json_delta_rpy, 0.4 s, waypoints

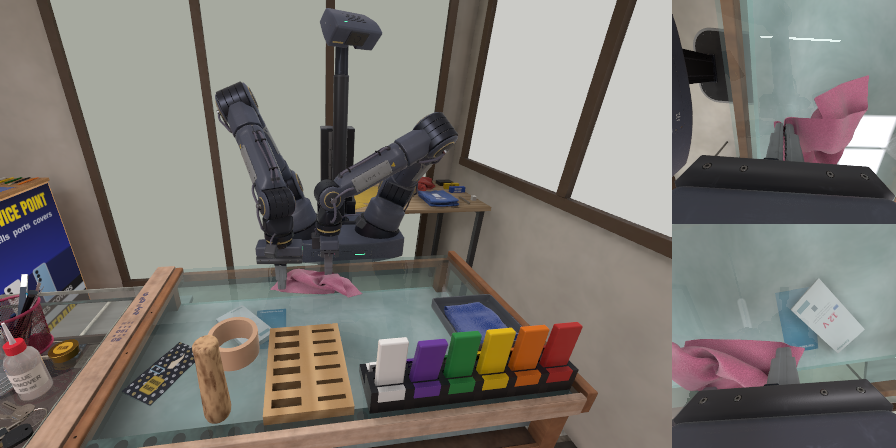R 430 -187 935, 0 0 -100, -2 -100 0, 0. L 371 -62 935, 0 0 -100, 100 0 0, 2. Base. Camera 1122 -107 1405, -91 8 -40, 8 100 2

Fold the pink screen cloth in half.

{"right": {"position": {"x": -0.7, "y": 0.1, "z": 21.0}, "rotation": {"roll": 0.0, "pitch": 0.3, "yaw": -0.4}, "grip": 0.03}, "left": {"position": {"x": -0.1, "y": -1.0, "z": 20.4}, "rotation": {"roll": 0.0, "pitch": -0.3, "yaw": 0.2}, "grip": 0.05}, "base": {"forward": 0.0, "left": 0.1, "turn_left": 0.0}}
